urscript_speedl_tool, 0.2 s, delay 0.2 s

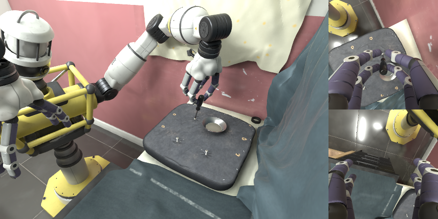R -445 454 445, 0 100 0, 24 0 97, 202, tips 29 -117 235, 29 116 235, -29 116 235, -29 -116 235. L 159 452 759, -5 96 27, 85 -10 52, 11, tips 29 19 235, 29 -18 235, -29 -22 235, -29 24 235. Camera 672, 0 58 82, 100 0 0

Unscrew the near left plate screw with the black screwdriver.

speedl(in_tool([0.000, 0.001, 0.000, 0.00, 0.00, 0.00]), a=5) # right
rq_move(0) # right
set_thumb([0.000, 0.000, 0.000]) # right
set_index([0.000, 0.000, 0.000]) # right
set_middle([0.000, 0.000, 0.000]) # right
set_ring([0.000, 0.000, 0.000]) # right
speedl(in_tool([-0.008, -0.049, -0.004, 0.06, 0.01, -1.76]), a=5) # left
rq_move(240) # left
set_thumb([0.000, 0.000, 0.000]) # left
set_index([0.000, 0.000, 0.000]) # left
set_middle([0.000, 0.000, 0.000]) # left
set_ring([0.000, 0.000, 0.000]) # left
